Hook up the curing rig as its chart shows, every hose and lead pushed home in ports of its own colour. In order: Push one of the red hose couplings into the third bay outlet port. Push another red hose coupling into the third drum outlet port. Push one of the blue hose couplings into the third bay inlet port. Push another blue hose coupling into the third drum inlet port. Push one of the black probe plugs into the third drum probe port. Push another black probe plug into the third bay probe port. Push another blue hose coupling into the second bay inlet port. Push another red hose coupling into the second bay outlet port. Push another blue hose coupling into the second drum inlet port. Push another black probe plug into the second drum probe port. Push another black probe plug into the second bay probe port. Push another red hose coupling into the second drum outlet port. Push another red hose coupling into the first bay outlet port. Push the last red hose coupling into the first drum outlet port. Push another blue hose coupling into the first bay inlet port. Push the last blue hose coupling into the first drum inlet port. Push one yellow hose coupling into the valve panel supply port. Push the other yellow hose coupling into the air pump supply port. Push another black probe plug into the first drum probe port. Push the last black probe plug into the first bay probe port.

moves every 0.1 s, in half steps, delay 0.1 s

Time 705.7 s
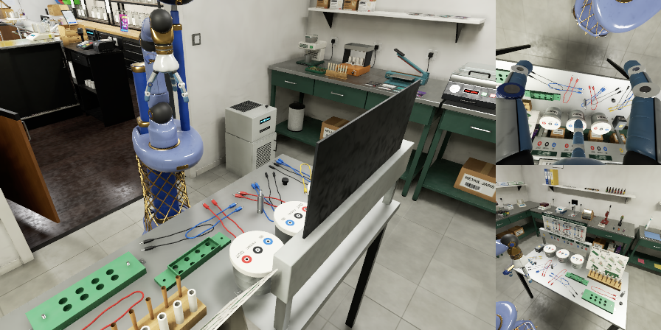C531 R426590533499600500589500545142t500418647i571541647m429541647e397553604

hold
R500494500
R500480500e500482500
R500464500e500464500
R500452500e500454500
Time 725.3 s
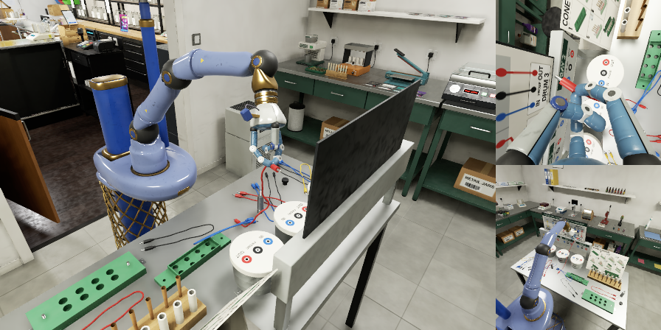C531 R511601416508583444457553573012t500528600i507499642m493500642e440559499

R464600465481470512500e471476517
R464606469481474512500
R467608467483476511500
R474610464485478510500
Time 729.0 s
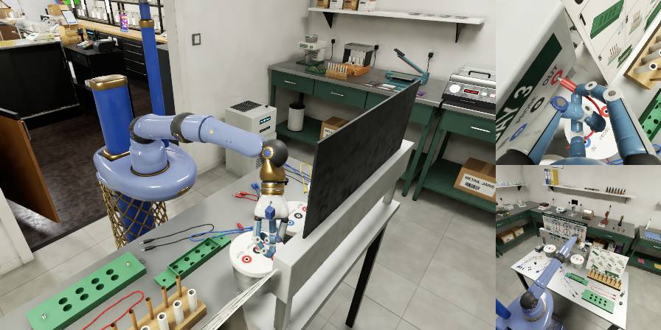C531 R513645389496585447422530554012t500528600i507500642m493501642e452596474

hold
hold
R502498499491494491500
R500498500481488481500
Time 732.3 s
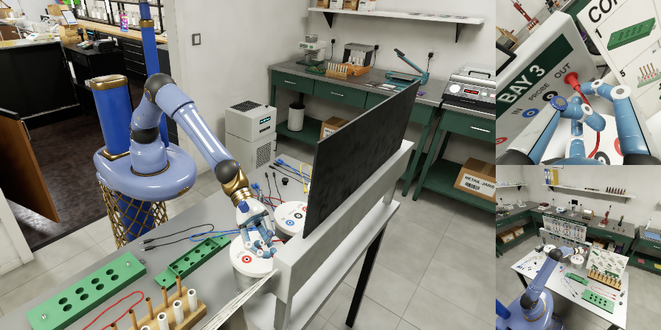C531 R513645389545549425435576511024t500528600i514506641m485506641e433568481

Ri498500503m503500503
Rt500500498i499500502m502500502
hold
hold
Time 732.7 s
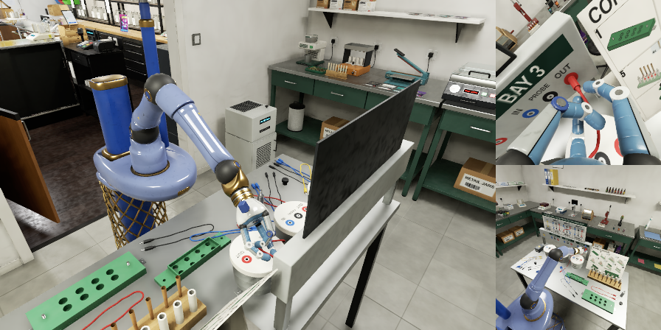C531 R513644389545549425436576511026t500528600i515508646m485508646e434568481

R490492516
R480484535501498502500
R469480561507492505500t500500501
R460484579514484511500
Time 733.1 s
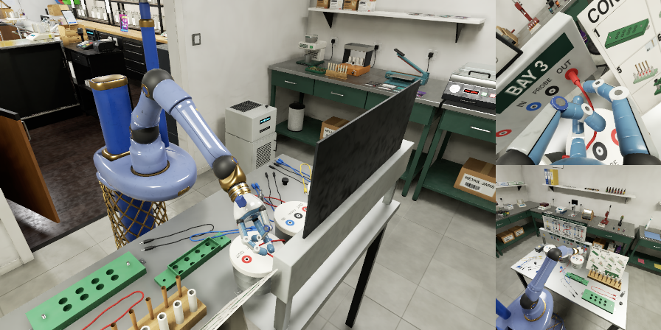C531 R510642394546550426435575510026t500528600i516508646m485508646e431565482

R457490587521476519500t500500502
R459500586525468523500
R467504584528464524500
R468508582531462525500
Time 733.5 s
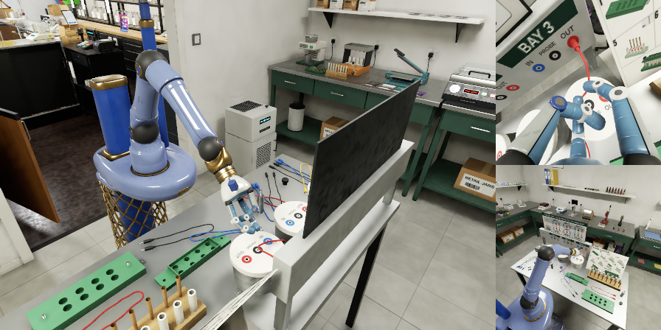C531 R502642414551568447423563507026t500528602i515508646m485508646e426553499

R470510581533462526500
R468514577534462527500
R470518576533462528500
R471520580530464527500
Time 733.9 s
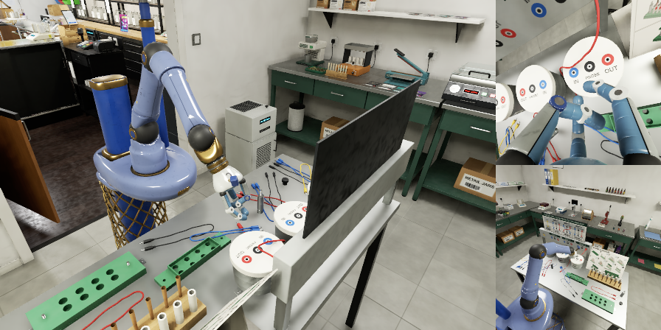C531 R496644431548585477413548497026t500528602i515508646m485508646e428550506

R474524585529466526500
R478526588528468524500
R487528583523476518500
R495528573515484512500
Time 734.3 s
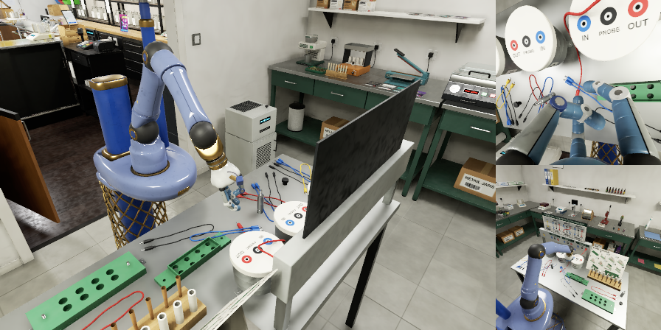C531 R491650449537593501408536486026t500528602i515508646m485508646e428550507

R503524550
R508516528504496503500
R508508512
R505504504
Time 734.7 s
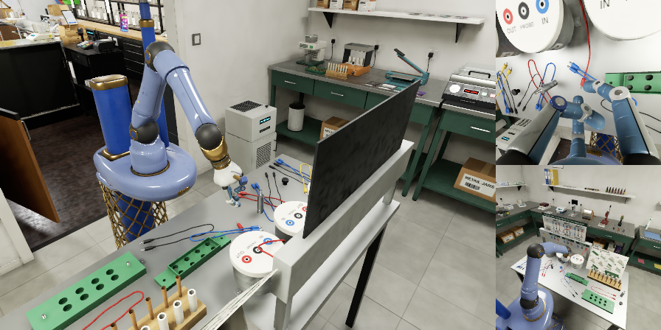C531 R492653457534594506407534484025t500528602i515508646m485508646e430550508

R501502502
hold
hold
hold
hold
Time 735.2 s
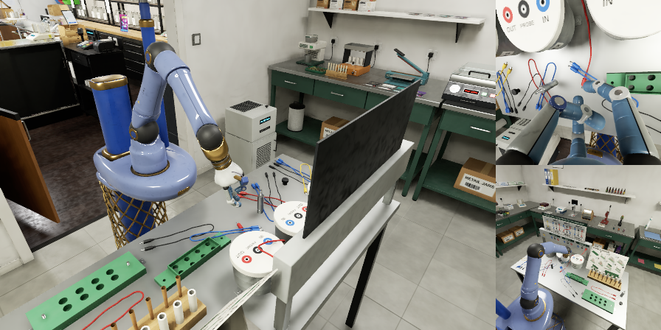C531 R492654457534594506407534484026t500528602i515508646m485508646e430550508

R502516504
R505536509
R511562517501500497500
R515578524500500496500
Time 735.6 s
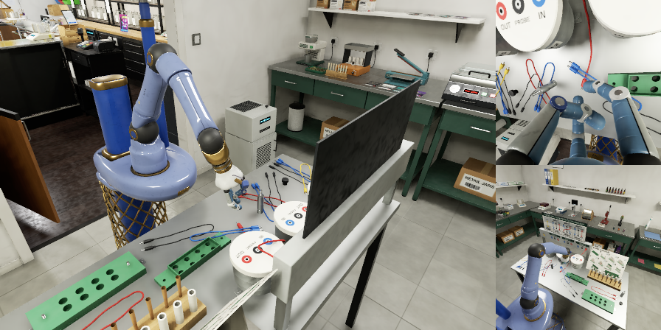C531 R493661459534594507408535484026t500528602i515508646m485508646e432552506

R513580520500500496500
R509568513500500496500
R506548508
R504528503
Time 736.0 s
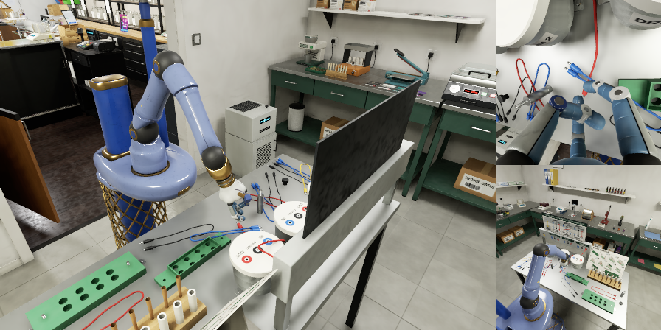C531 R495674462536593507409537484026t500528602i515508646m485508646e436556502

R501514502
R501506502
R500502500
R500502500
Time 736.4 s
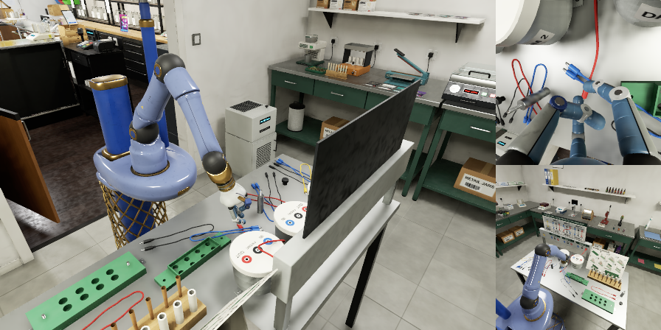C531 R496677462537593507409537484026t500528602i515508646m485508646e438558500

hold
hold
hold
Ri508505500m492505500
hold
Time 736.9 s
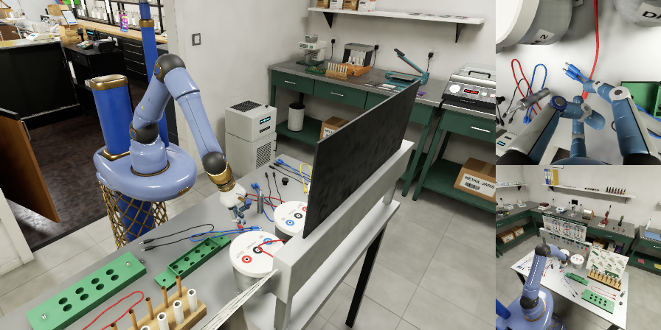C531 R496677462537593507409537484025t500528602i515508646m485508646e438558500

hold
hold
hold
hold
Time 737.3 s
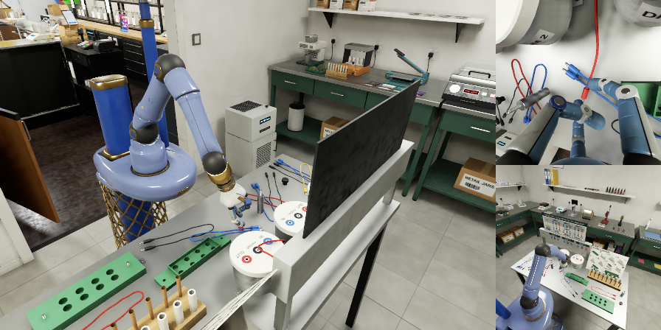C531 R496677462537593507409537484038t500528602i523513646m477513646e438558500

hold
hold
hold
R515520503500498500500
R530540505500496500500
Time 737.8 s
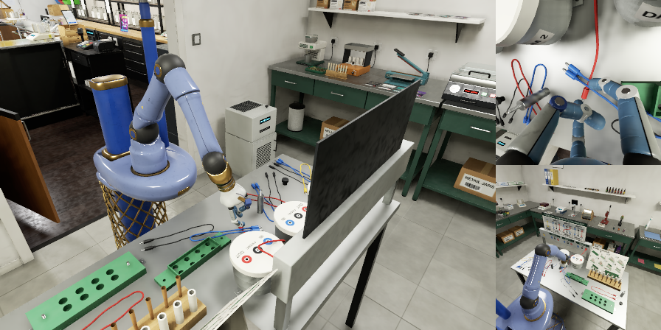C531 R497678463537593507409537483038t500528602i523513646m477513646e439559499

R538550508500494500500
R534546509500494500500
R519536506
R504528500
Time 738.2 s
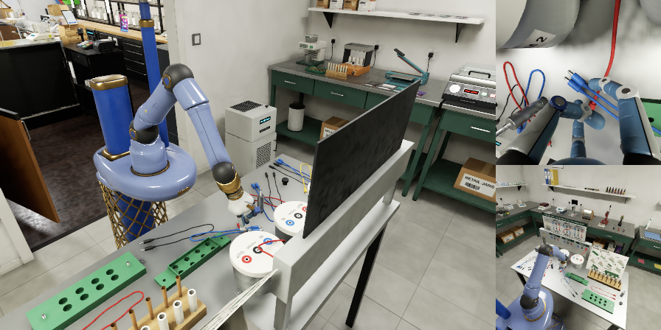C531 R503688464536593509409537480038t500528602i523513646m477513646e445565495

R496518497499500498500
R495512498
hold
hold
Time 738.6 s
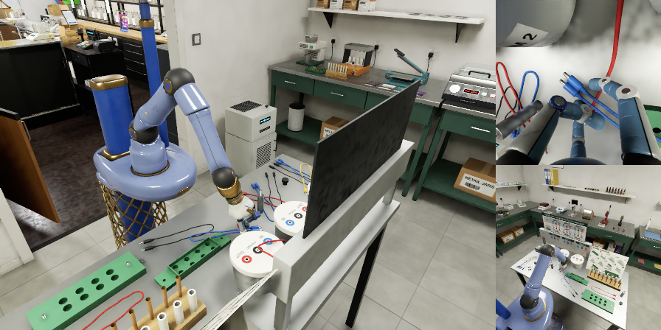C531 R502691464536593508410537480038t500528602i523513646m477513646e445567493

Rm500501501
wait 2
Rm499501501
R500498500
Rm498502500
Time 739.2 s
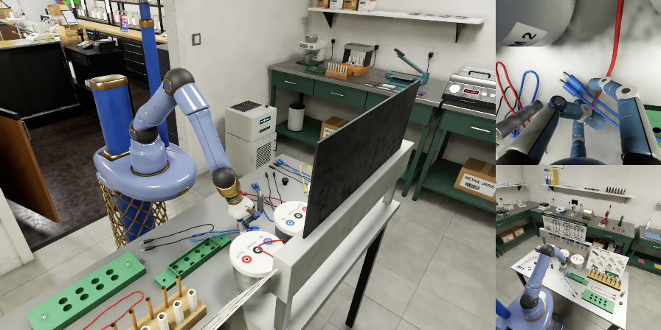C531 R502691464537593508410537480038t500528602i523513646m477513647e445567493

hold
Rm500500499
hold
Rm501499500
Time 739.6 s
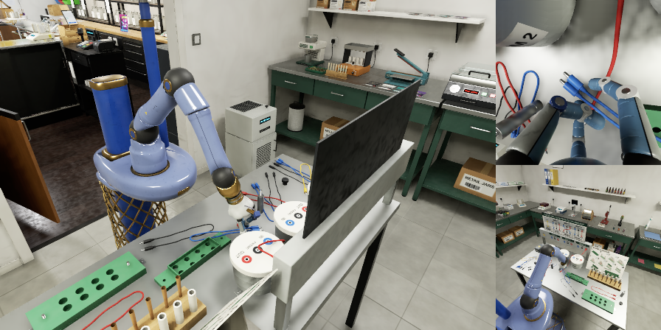C531 R502691464537593508410537480038t500528602i523513646m477514647e445567493

hold
Ri496498501m503498501
Ri494497498m507496498
Ri492496497m508495497
Ri492496497m508495497
Ri492496496m508495496
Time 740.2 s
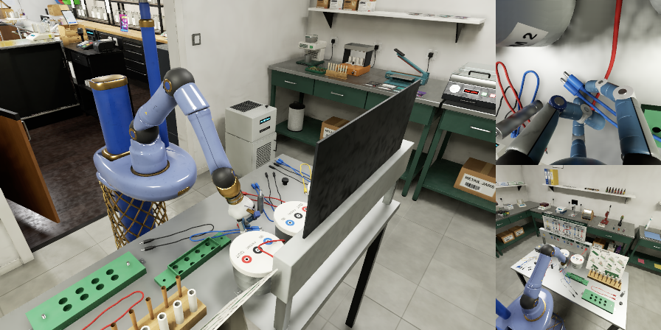C531 R502691464537593508410537480027t500528602i516509644m484509645e445567493

Ri492496496m508496496
Ri492496496m508496496
Ri493496496m508497496
Ri493496495m508497495
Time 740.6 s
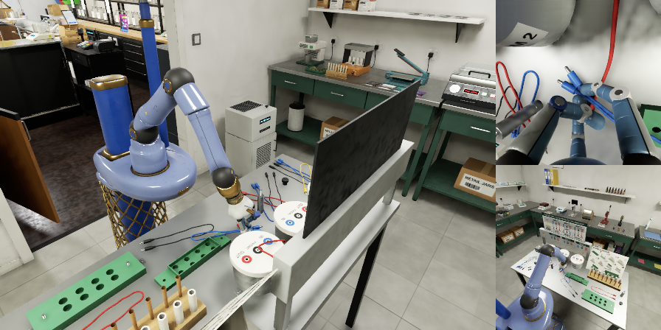C531 R502691464537593508410537480018t500528602i511505641m490505642e445567493

Ri493497496
Rt500499499m506499497
Rm505499497
Rt500499499m506499497
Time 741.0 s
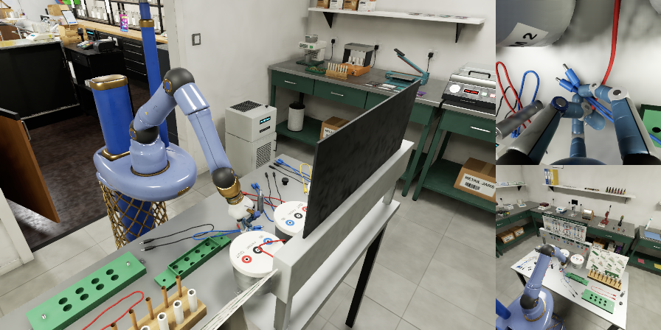C531 R502691464537593508410537480014t500527601i509503640m492503640e445567493

Rt500500498
Rt500500497
Rt500500498
hold
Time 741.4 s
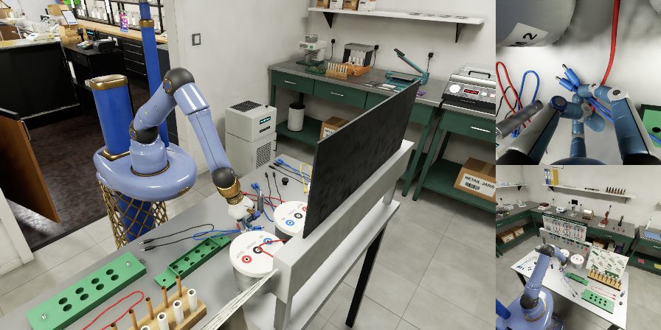C531 R502691464537593508410537480013t500527598i508503640m493503640e445567493

Rt500500501
Rt500501502
Rt500501501
Rt500500498
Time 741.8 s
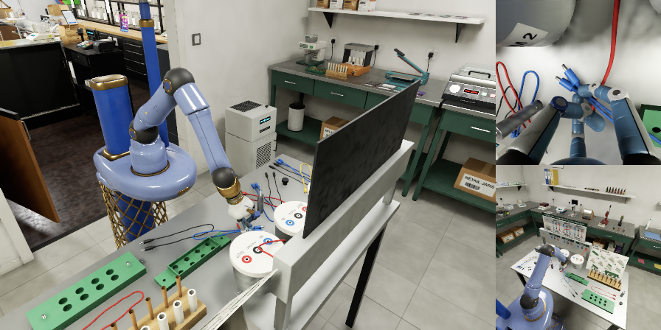C531 R502691464537593508410537480012t500528600i507503639m494503639e445567493

Rt500499499
Rt500499499
Rt500499499
R500494500t500500499
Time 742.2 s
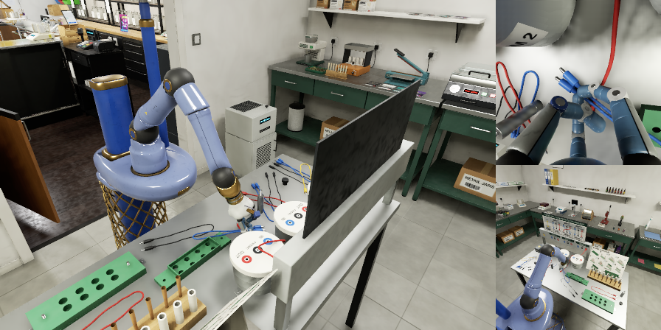C531 R502691464537593508410537480011t500527598i507503639m494503639e445567493

R498480501
R495464507500498500500t500501501
R482450518500492500500t500501502
R468446530500482500500
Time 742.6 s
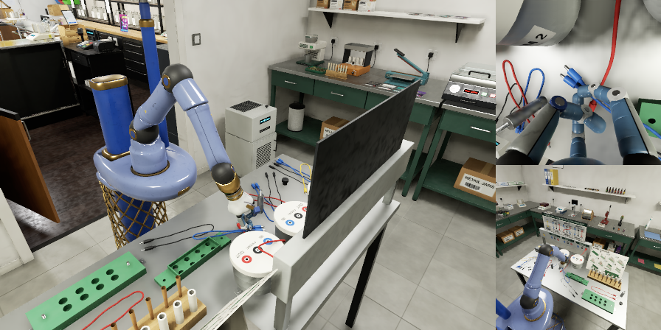C531 R501684465537593509410538478012t500528599i507503639m494503639e442562497

R458454542500472500500t500500501
R451472548501462502500t500499499
R448488552501456502500t500499499
R446498553501454502500t500499499
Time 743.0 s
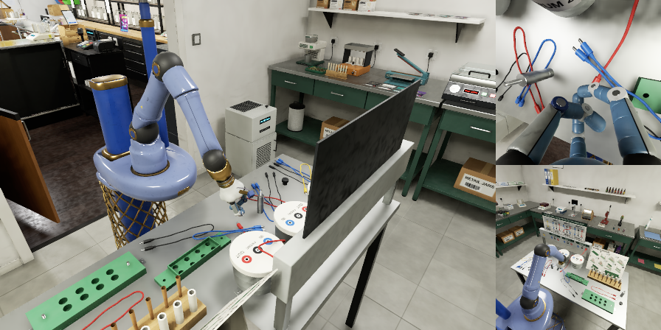C531 R493677474534593516417538460011t500527599i507503639m494503639e436556500

R446508553501454502500t500500499
R449516553501454502500
R451526552500458500500
R454536546500466500500t500500501
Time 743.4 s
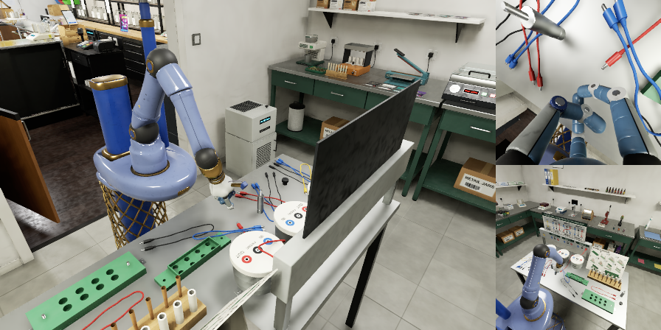C531 R481680487526593527436537433011t500527598i507503639m494503639e431554501

R463544537501476502500t500500502
R476544524501486502500t500501502
R489534513
R494520505t500500498
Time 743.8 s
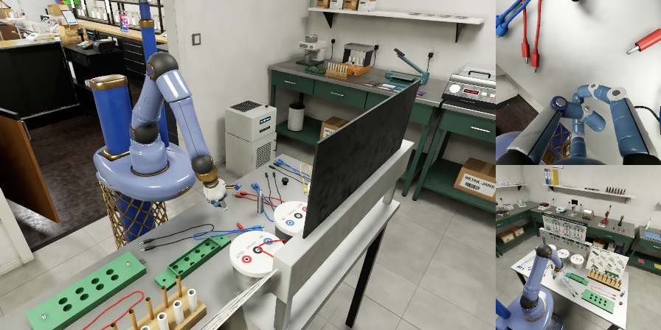C531 R475689492523593530444538426012t500528600i507503639m494503639e433557496

R498510501t500499499
R500504500t500499499
R500502500t500499499
hold
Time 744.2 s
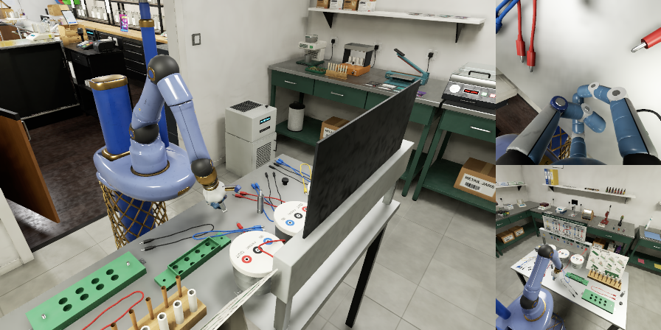C531 R475690493523593530444537426011t500527598i507503639m494503639e434558495

Rt500500501
hold
Rt500501502
hold
Ri496499500m504499500
Rt500499498m504498500
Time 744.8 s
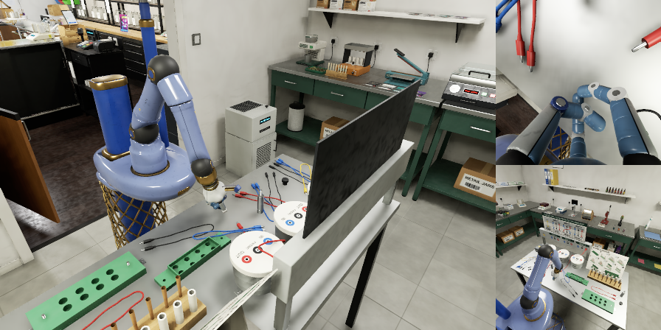C531 R475690493523593530444537426011t500527598i507503641m495502640e434558495

Rt500499499i496499500m504498500
Rt500499499i496499500m504498500
Rt500500499m504499500
Ri496499500m503500500
Rt500501500i496499500m502500501
Rt500501501
Rt500501502i497500501m501500501
Rt500500502i498501501m501501501
Rt500500501i499501501m500501501
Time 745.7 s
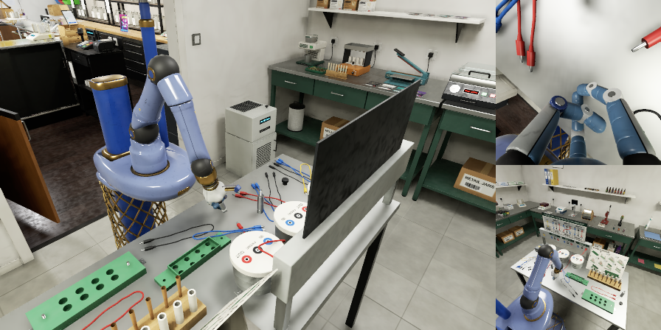C531 R475690493523593530444537426012t500528599i507503645m493502645e434558495

Rt500499499i500501502m500501502
Rm500501501
R499494498t500500499
R501478497t500501501
R506458490500504500500
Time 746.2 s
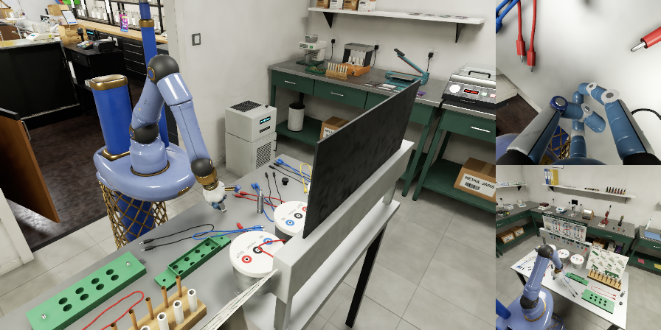C531 R475688492523593530444538426013t500527599i508504647m492504647e433557496

R517440476500516500500t500501501
R524432463501530502500t500500502
R530440453501542502500t500500502
R532452448499548503500t500500502
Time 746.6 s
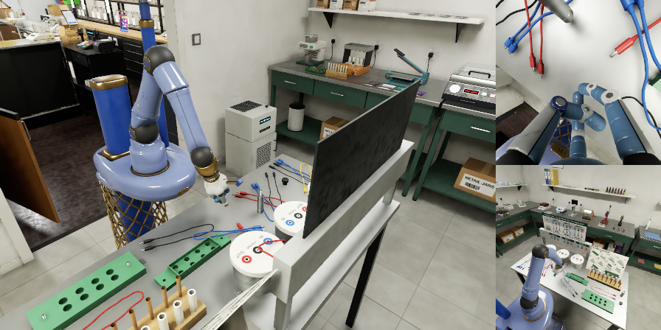C531 R479676485527593525430537438014t500528601i507504647m492504647e429551504

R535462446498552501500
R536468443498552501500t500500498
R539474440498552501500
R541480436498548501500
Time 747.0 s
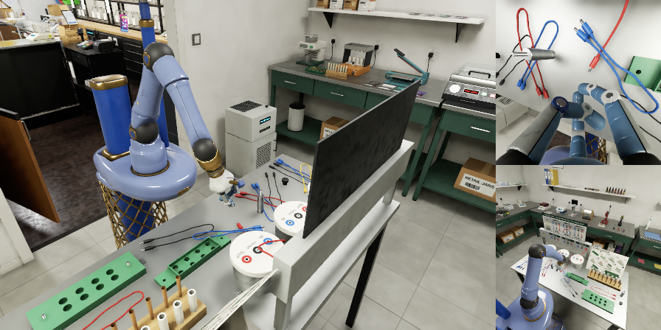C531 R487669473533594513412535468014t500528600i507504647m492504647e429551507

R539490437498534501500
R533502447500520500500
R521510467500510500500t500500501
R510514484
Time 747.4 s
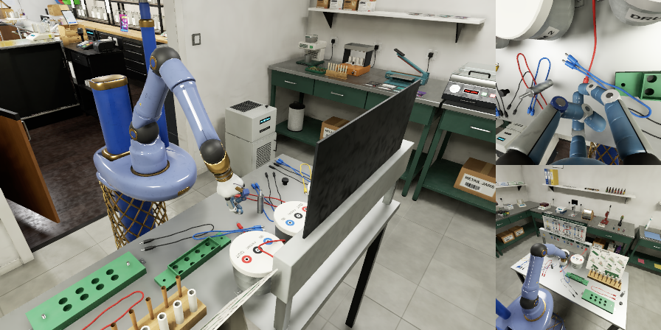C531 R493669462533594507407534484014t500528600i507504647m492504647e435554504

R503510494t500500502
Rt500500502
R500502500
Rt500500498
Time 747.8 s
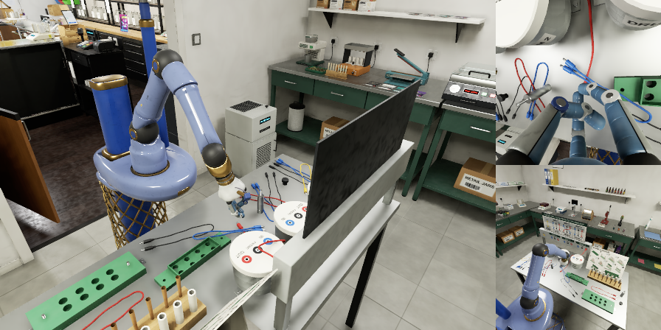C531 R494671461534594506407534484014t500528602i507504647m492504647e436555503

hold
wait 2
Ri504503499m496503500
Rt500500501i507505500m493505500
Ri507504500m493504500
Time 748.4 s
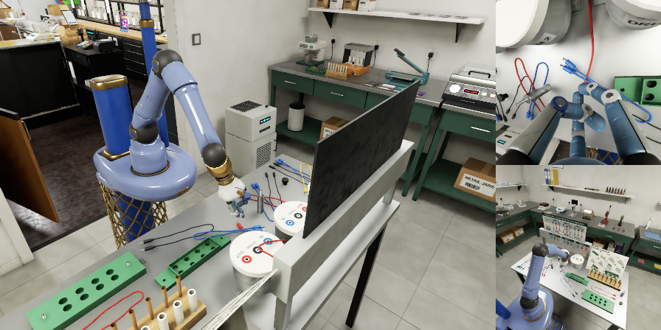C531 R494671461534594506407534484016t500528600i509505646m491505646e436555503

Rt500500502i508505500m492505500
Ri507504500m493504500
hold
Rt500500498
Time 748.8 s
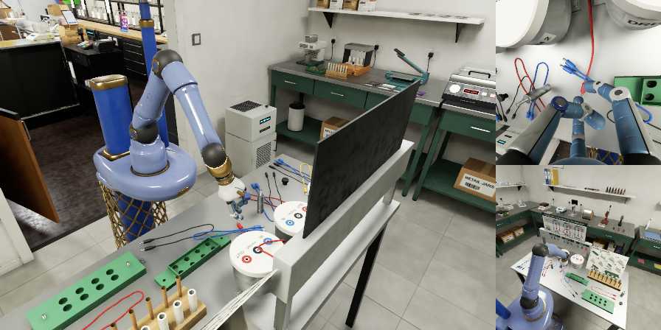C531 R494671461534594506407534484030t500528602i518510647m482510646e436555503

hold
hold
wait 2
R513522503t500500501
R524544508500498500500t500500502
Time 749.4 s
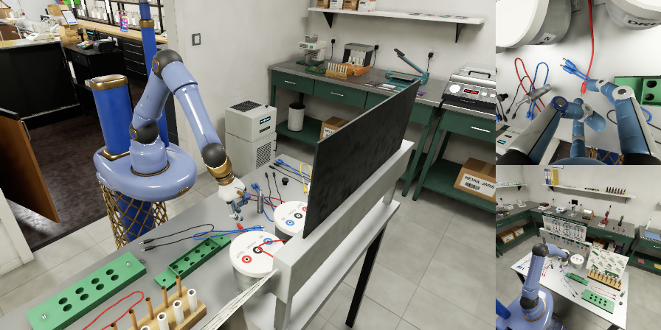C531 R494671461534594506407534484033t500528600i520511647m480511646e436555503

R532556510500496500500
R530554509
R530554509499498498500t500500501
R527552509499498498500
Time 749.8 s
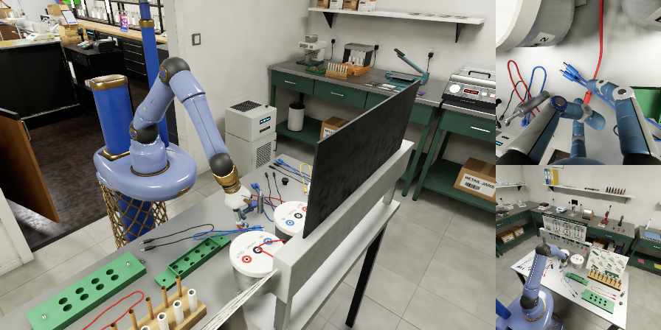C531 R500682463533594507408534482033t500528602i520511647m480511646e444563498

R519542506
R506528503500498500500
R500518500
R499514498
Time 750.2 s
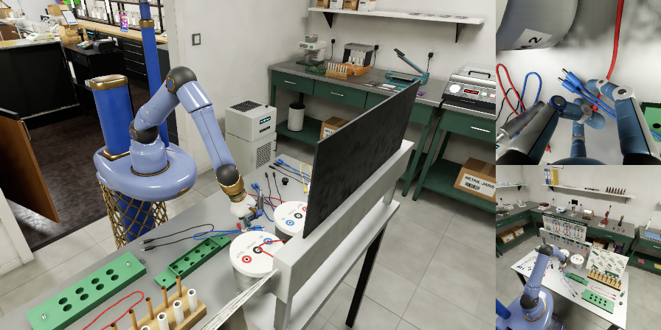C531 R503690464533594508408534480033t500528603i520511647m480511646e447567495

R500508500
hold
Ri502502501m500502501
Ri502503501m499502502
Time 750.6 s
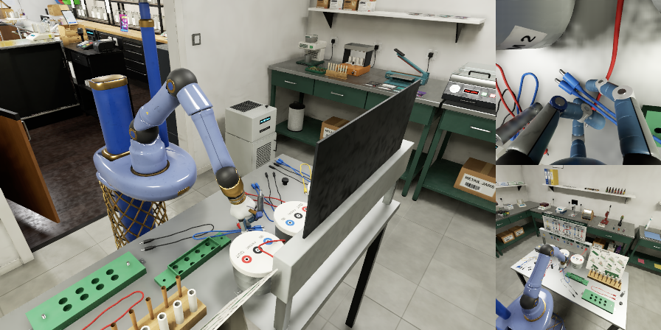C531 R503691464533594507408534480032t500528603i519510646m481511646e447567494

R500504500i503504502m499503503
R500506500m498504503
R500510500i503505502m497504503
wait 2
Ri499501500m497502500
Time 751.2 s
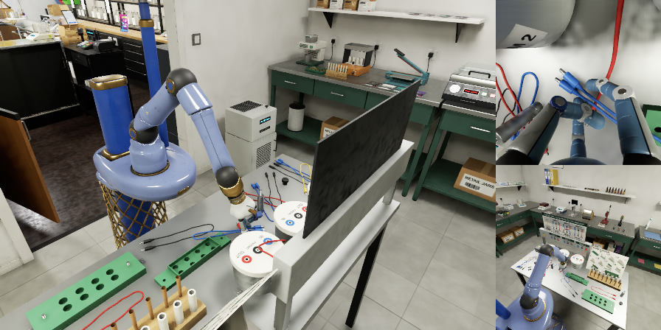C531 R503691464533594508408534480032t500528603i520511647m482510647e447567494

Ri499502500m496503499
Ri499503500m495505499
R503508501i500505502m495507501
Ri499505503m498506503
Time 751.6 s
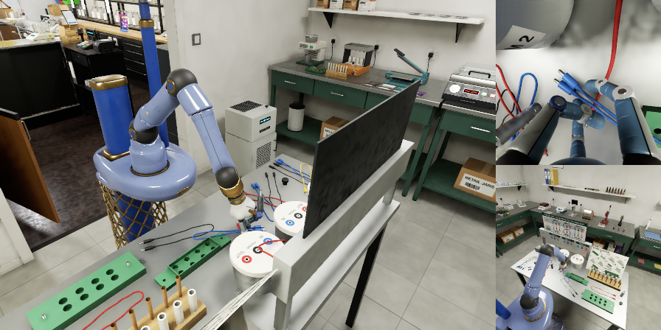C531 R503692463533594507408534480032t500528603i518510645m479511645e447568494

Ri491498501m509498501
Rm509498501
Ri491498501
Ri492498500
